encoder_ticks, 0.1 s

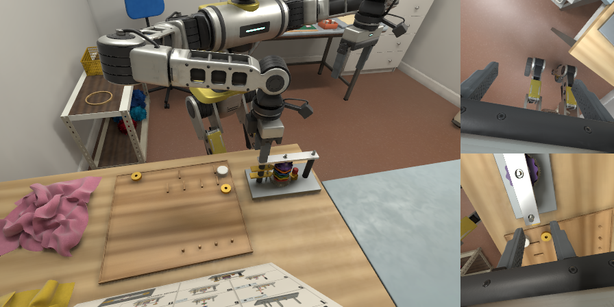R joints 104 49 -102 108 -82 86 -9, 428 -200 150, 1 0 -100, 92 -40 1, 38. L joints 111 49 -87 116 111 -101 69, 362 178 256, 0 0 -100, 0 -100 0, 110. Torso joints 355. Base. Camera 741 -510 571, -59 40 -71, 54 84 2
3232,2601,887,3272,1115,3023,1949,38,3308,2609,1061,3370,3310,903,2837,110,355,0,0,2048

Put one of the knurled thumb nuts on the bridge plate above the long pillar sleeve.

3207,2717,856,3327,1064,2997,1891,40,3308,2609,1061,3370,3309,903,2837,110,355,0,0,2048
